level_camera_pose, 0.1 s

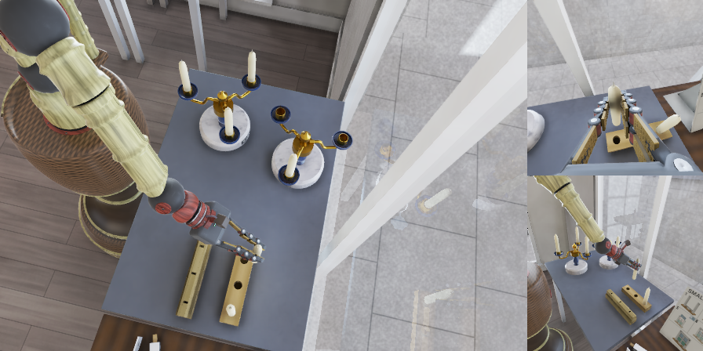R 28 1032 231, 74 60 -31, -38 0 -92, 21. Camera 1247, 4 92 39, 100 -5 0
R507758308574560469462500408021

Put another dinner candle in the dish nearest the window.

R516751317574560471463501407012
